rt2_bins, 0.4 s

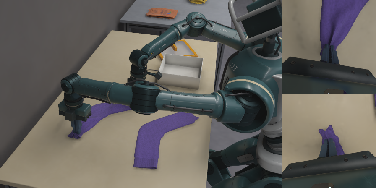R 489 62 14, 0 0 -100, -62 79 0, 3. L 610 344 14, 0 -1 -100, -100 -9 0, 4. Base. Camera -9 1118 818, 35 -76 -55, -90 -43 3

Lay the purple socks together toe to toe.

0 116 127 159 128 128 134 255 111 128 158 128 128 133 242 128 128 128
